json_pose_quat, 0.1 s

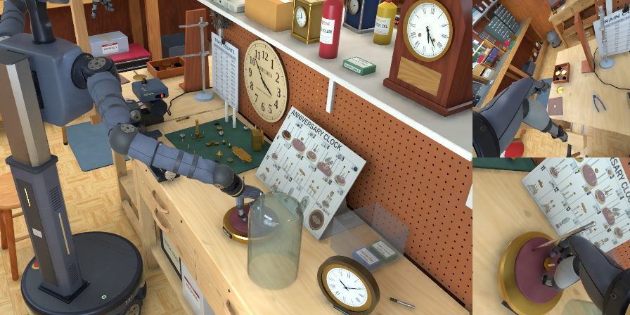R 60 -806 49, -4 -17 -98, 94 -34 2, 26, tips 15 18 124, 15 74 125, 6 43 74, -10 41 63, -22 39 57. L 540 176 456, 0 0 -100, -100 0 0, 96, tips 15 12 123, 21 -106 124, 4 -106 125, -13 -107 122, -28 -104 102. Base. Camera -1114 -1381 1111, 74 40 -54, 48 -88 0
{"right": {"position": [0.060, -0.806, 0.049], "rotation": [0.057, 0.815, 0.573, -0.067], "gripper": 0.026, "thumb": [0.015, 0.018, 0.124], "index": [0.015, 0.074, 0.125], "middle": [0.006, 0.043, 0.074], "ring": [-0.010, 0.041, 0.063], "little": [-0.022, 0.039, 0.057]}, "left": {"position": [0.540, 0.176, 0.456], "rotation": [0.000, 0.707, -0.707, 0.000], "gripper": 0.096, "thumb": [0.015, 0.012, 0.123], "index": [0.021, -0.106, 0.124], "middle": [0.004, -0.106, 0.125], "ring": [-0.013, -0.107, 0.122], "little": [-0.028, -0.104, 0.102]}, "base": [0.000, 0.000, 0.000]}

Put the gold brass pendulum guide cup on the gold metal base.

{"right": {"position": [0.060, -0.807, 0.051], "rotation": [0.058, 0.815, 0.573, -0.066], "gripper": 0.027, "thumb": [0.015, 0.017, 0.124], "middle": [0.006, 0.044, 0.074], "ring": [-0.010, 0.041, 0.064], "little": [-0.022, 0.039, 0.058]}, "left": {"position": [0.541, 0.175, 0.456]}}
